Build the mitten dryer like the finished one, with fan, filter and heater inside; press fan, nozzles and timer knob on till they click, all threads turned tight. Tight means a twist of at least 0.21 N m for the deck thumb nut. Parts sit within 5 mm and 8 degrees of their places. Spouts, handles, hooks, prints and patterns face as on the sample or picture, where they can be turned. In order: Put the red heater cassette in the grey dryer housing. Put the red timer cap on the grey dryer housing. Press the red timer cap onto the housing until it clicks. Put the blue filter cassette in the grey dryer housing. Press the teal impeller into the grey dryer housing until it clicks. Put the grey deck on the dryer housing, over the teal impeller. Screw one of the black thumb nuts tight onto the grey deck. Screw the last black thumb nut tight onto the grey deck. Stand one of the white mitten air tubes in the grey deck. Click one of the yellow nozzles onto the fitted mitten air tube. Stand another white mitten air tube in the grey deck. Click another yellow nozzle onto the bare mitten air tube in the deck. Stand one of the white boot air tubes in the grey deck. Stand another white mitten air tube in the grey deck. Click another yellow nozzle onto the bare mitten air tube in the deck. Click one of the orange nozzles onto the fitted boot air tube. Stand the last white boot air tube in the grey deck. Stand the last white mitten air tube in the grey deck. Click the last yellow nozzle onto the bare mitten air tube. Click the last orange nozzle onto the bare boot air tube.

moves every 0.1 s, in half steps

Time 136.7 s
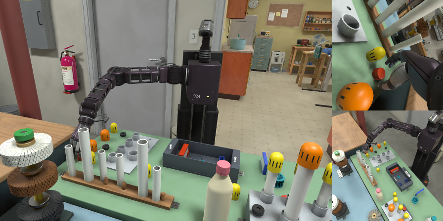C521 R415624456474597499506500400051t513507604i520571605m506571605r491534556l482533550e439561542

hold
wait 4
R504508499t500505500i500494500m500495500
R504520499
R502524500t500505500m500495500
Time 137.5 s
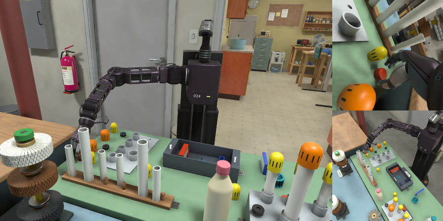C521 R415627456474597499506500400043t513511605i520566605m506567605r491534556l482533550e439562541

R502520501t500504500i500495500m500495500
R502510501t500504500i500495500m500495500
Rt500504500m500495500
Rt500504500i500496500m500495500
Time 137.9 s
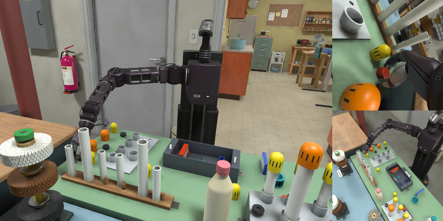C521 R415629456474597498506500400033t513516605i520561605m506561605r491534556l482533550e439562540

Rt500504500i500496500m500495500
Rt500504500m500495500
R504496501t499500500i500498500m500501500
R506478500500498500500t500507499i499499500m500498499r500500499
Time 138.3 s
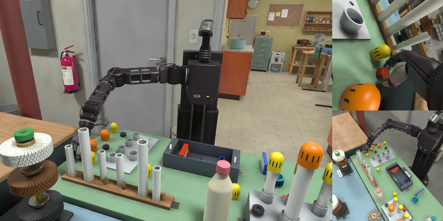C521 R415628456474597499506500400030t513516605i520558605m506559605r491534556l482533550e439562540

R513456503500496500500t501513497i499496499m499495498r500500497l501500498
R530434505500492500500t502518495i499493498m499492497
R549422508500488500500t502516496
R573422512500482500500t501516496i499491498m500491497r500500498l501500498
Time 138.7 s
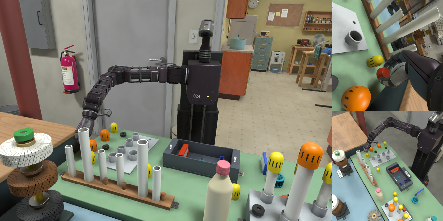C521 R421616457474597497512500401027t513519604i520558605m505559605r491534553l482533548e438561545

R591430516500476500500r500500498
R603442517500472500500r500500498l500500498
R610452518500470500500r500500498l500500498
R612462517500470498500
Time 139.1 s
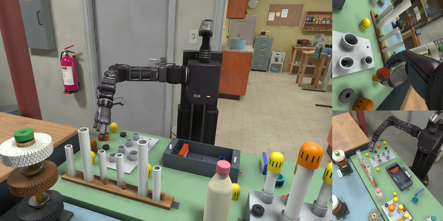C521 R441605460474596491530500405027t513519604i520558605m505559605r492534551l482533546e438560551

R614468519501470498500r500500498l500500498
R616474520501468498500
R618478520502468500500
R618482518500468500500r500501498l500501499
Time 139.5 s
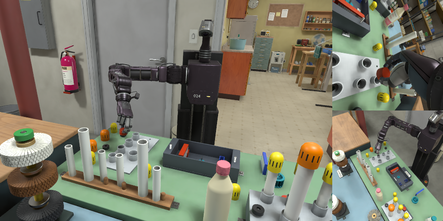C521 R463600464477596487549500413027t513519604i520558605m505559605r492534549l482533544e438559552

R618486518502468500500
R620488519501468498500
R618492520501468498500
R618494520500468498500
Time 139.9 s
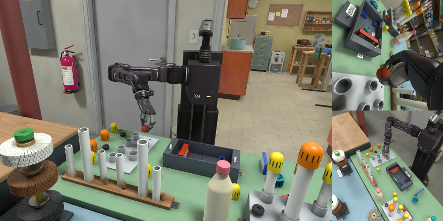C521 R486597467480596482567500426027t513519604i520558605m505559605r492534548l482534543e438558545

R618496518500468500500e511476446
R618498518500468500500e515472436
R618500518500468500500e521468429
R618504520501468498500e526480423
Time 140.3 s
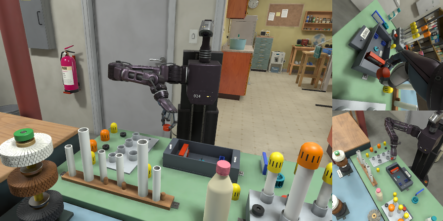C521 R509597471484596478581500442027t513519604i520558605m505559605r492534548l482534543e441553532

R616506520502468500500e534484415
R616514520500468500500e541486411
R612522519500470500500
R607534516500472498500
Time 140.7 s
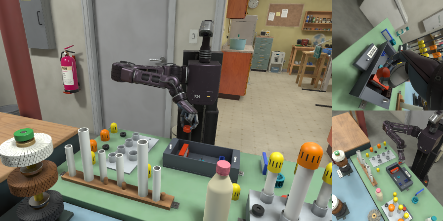C521 R532601474489596476592501460027t513519604i520558605m505559605r492534548l482534543e450550514

R592546514500474498500
R569552511500482498500
R544552510500488500500
R522552505
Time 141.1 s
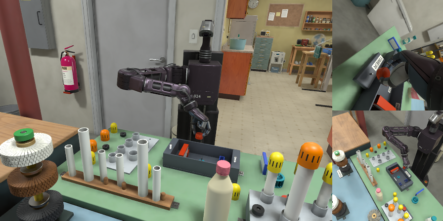C521 R544611476492597475596500471027t513519604i520558605m505559605r492534548l482534543e459555502

R507548502
R502530501
R500512502
Rt500515497r500501499l500501499
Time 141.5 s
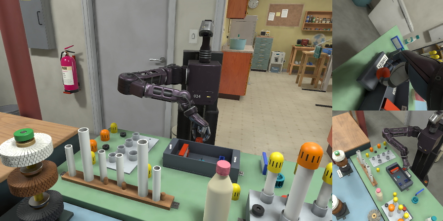C521 R544616476493597475596500471027t513519604i520558605m505559605r492534548l482534543e460560501

hold
hold
hold
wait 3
R502502501
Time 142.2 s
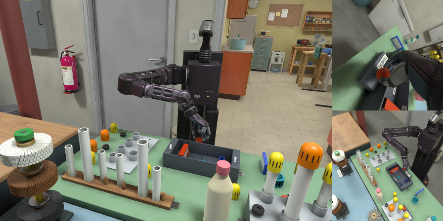C521 R544616476493597475596500471027t512518605i520557605m505558605r492535547l482535543e460560501

R503508503497500505500
R505512503495500505500t501517496m500492498r500501500
R505512503
R502510501499500502500
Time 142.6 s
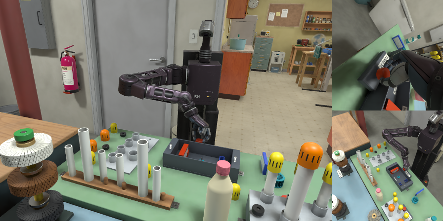C521 R544618477490596473596502471027t512518605i520557605m505558605r492536547l482535543e461562500

R500510502
R500514502
R502514501
R502512500
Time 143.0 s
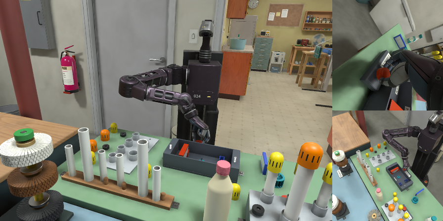C521 R544620477490596473596502471027t512519605i520557605m505558605r492536547l482535543e461563500

R502510500
R502508500t503516496
hold
hold
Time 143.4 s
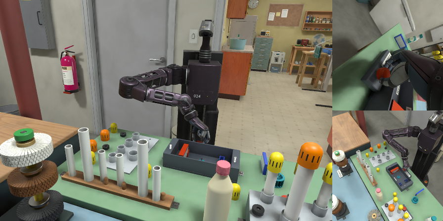C521 R544621477490596473596502471027t512518605i520557605m505558605r492536547l482535543e461564500

hold
R502502500t501510498i499496499m500496499
R502500500t500501500i500499500m500499500
Rt500498500i500502500m500502500
R502496500t500496500i500504500m500504500
R500478502t500496500i500507500m500507500r500500501l500500501
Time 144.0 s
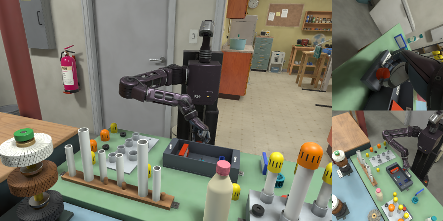C521 R544621477490596473596502471032t512515605i520559605m505560605r492536547l482535543e461564500

R502462501i500506500r500499503l500499503
R502468501t500499500l501498505e498472500
R502484501r500498505l500499503e500484500
R502496501t501501500r500500504e498494500
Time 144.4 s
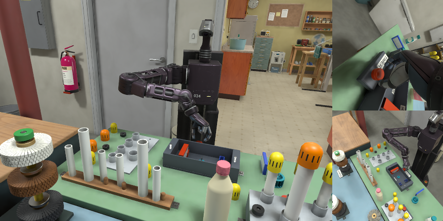C521 R544616477490596473596502471040t512513605i520565605m505565605r492535550l482533547e461560500

Rr500500503l500500501e498500500
Rr500500503
R502500501502500500500t500506500i500496500m500495500r500499503l501499503
R502502500507500496500
